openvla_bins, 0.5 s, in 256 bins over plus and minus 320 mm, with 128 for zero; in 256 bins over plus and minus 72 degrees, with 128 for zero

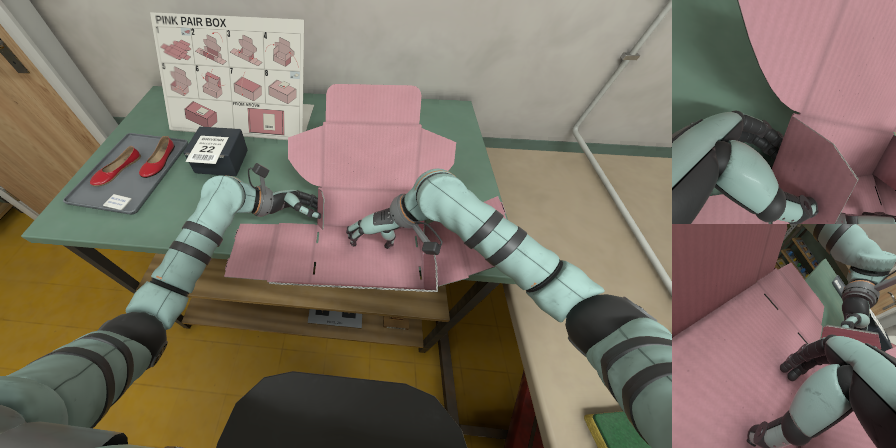R 78 42 639, 1 52 85, -99 -11 9, 60, tips 12 4 104, 17 77 105, 4 76 105. L -37 -31 658, 92 39 0, -14 33 -93, 50, tips 12 -8 104, 18 -71 105, 3 -70 105. Base. Head 6 50. Camera 1408, -1 -59 -81

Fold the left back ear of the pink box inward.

128 128 128 128 128 128 196 128 128 128 128 128 128 128 128 128 133 125 129 123 127 128 160 128 128 128 128 128 128 128 128 128 128 128 128 128 128
